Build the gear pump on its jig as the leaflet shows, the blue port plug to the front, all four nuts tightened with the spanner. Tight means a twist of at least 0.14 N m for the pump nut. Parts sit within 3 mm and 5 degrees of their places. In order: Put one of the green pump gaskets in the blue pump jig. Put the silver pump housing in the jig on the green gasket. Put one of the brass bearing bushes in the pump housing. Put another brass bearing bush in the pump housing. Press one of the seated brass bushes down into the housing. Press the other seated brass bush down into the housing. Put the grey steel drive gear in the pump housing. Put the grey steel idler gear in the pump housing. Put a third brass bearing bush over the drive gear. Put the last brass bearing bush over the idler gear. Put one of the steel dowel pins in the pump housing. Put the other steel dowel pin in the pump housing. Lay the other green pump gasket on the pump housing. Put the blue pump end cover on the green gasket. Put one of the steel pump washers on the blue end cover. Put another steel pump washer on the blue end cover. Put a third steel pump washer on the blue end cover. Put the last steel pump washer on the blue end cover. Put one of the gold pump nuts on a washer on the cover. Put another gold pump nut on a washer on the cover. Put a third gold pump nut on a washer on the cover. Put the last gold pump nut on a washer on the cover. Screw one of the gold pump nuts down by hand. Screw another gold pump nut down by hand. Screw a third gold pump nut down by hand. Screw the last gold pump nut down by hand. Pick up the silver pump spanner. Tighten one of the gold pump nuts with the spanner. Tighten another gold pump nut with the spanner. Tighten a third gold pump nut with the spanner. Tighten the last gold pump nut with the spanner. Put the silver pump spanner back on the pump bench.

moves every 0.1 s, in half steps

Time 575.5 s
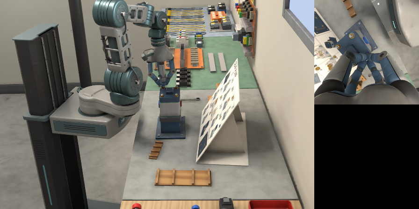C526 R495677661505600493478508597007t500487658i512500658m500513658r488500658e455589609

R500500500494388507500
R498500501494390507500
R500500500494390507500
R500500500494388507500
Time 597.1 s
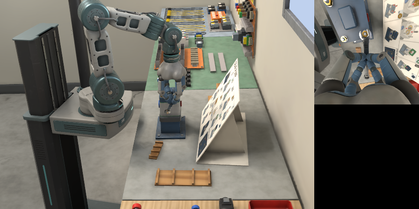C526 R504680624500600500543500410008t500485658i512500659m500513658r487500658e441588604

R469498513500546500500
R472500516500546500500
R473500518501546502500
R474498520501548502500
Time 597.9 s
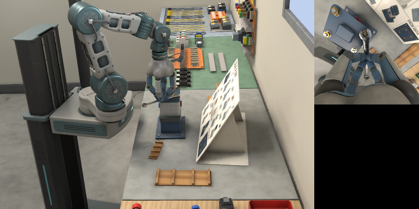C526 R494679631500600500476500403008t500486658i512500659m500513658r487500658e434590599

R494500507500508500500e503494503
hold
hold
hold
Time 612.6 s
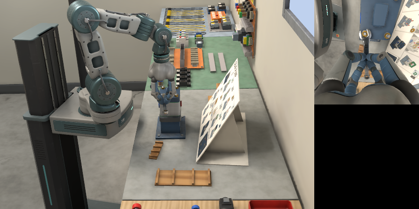C526 R496680624500600500574500432009t500485658i512500659m500513658r487500658e433589600

R488500498502518499500
R476500499502536499500
R470498502500544500500
R471498504501544502500
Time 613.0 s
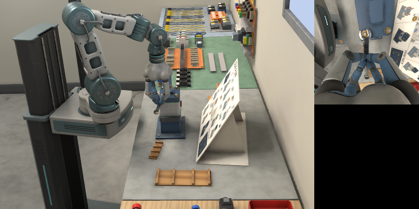C526 R491680624501600500554499416009t500485658i512500659m500513658r487500658e429589598

R472498506501544502500
R473498507501544502500e482498493
R473500509501544502500e484496494
R472498512500544500500e484498494
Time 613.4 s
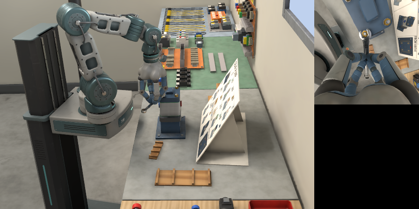C526 R486680626501600500523500403009t500485658i512500659m500513658r487500658e425589596

R476500515500544500500e487500490
R478500514503542501500
R486498508503526501500
R494498502
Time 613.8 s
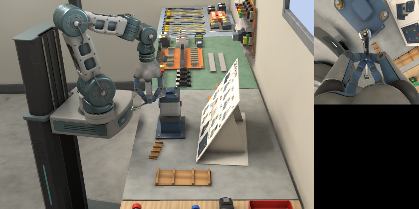C526 R482680628501600500499500400009t500485658i512500659m500513658r487500658e423590594

hold
hold
R492498506500514500500
R484498513500530500500
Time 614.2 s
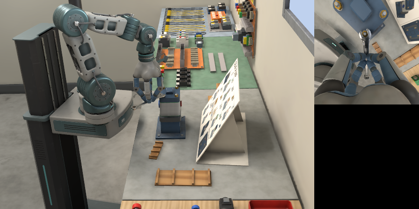C526 R481680629501600500492500400009t500485658i512500659m500513658r487500658e423590594

R484498518500538500500
R486498517501534502500
R489498511501522502500
hold
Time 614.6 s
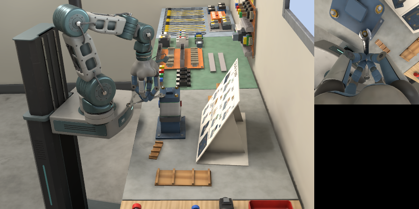C526 R479680632500600499472500404009t500485658i512500659m500513658r487500658e424590593

hold
hold
R500500496500492500500
R502498488500484500500
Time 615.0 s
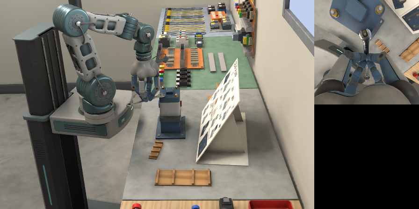C526 R479680632501600499475500403009t500485658i512500659m500513658r487500658e424590593

R492498482
R483496477502494499500
R482492479500490500500
R485484485500482500500
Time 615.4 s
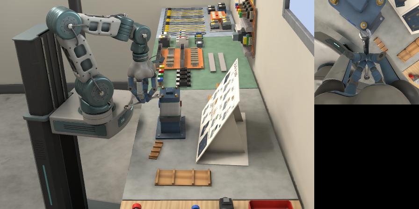C526 R476678627501600500483500401009t500485658i512500659m500513658r487500658e418591591

R494470496500464500500
R501458506500444500500
R507454517498426501500
R509454527498418501500
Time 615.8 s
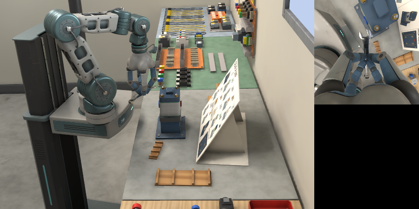C526 R476670629501600500528500404009t500485658i512500659m500513658r487500658e417592589

R509458531499414503500
R510464533501412502500
R511472537500414500500
R512476538500414500500
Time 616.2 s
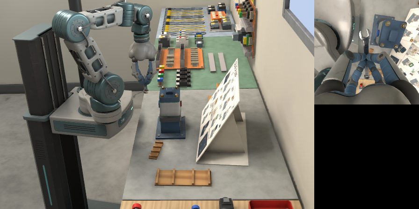C526 R479662637501600500580500440009t500485658i512500659m500513658r487500658e424593587

R512478538500414500500
R512482538498414501500
R512486538500414500500
R513490540500412500500
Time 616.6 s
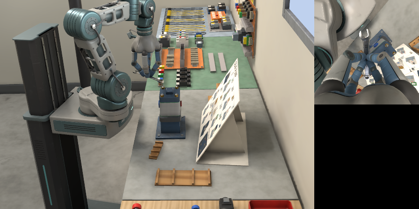C526 R481659645500600500600500501009t500485658i512500659m500513658r487500658e434592589

R510490539500414500500
R510492539500414500500
R511496541500414500500
R513498540500414500500
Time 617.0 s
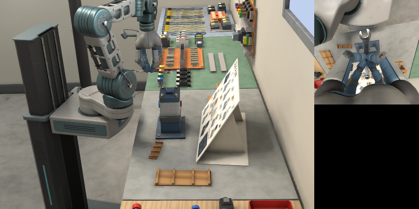C526 R484657654500600500579500561009t500485658i512500659m500513658r487500658e442591594

R513500540500414500500
R513502540500414500500
R510506539500414500500
R511508541500414500500
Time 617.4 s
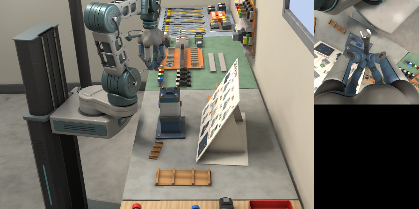C526 R486658662500600500527500596009t500485658i512500659m500513658r487500658e449590600

R511510541500412500500
R513512540500412500500
R512516538502414499500
R510520539502414499500
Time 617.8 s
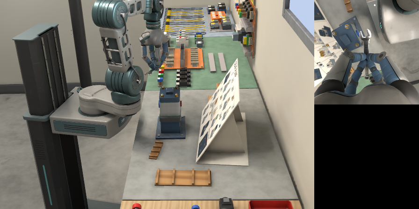C526 R489662671500600500463500593009t500485658i512500659m500513658r487500658e454589607

R509528537500412500500
R511534535500414500500
R509540531500416500500
R507544525502418499500
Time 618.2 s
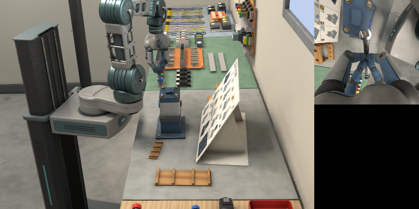C526 R491669678499600499415500553009t500485658i512500659m500513658r487500658e459588615

R504544515502428499500
R503540507502442499500
R509534496499464498500
R515526489499482498500
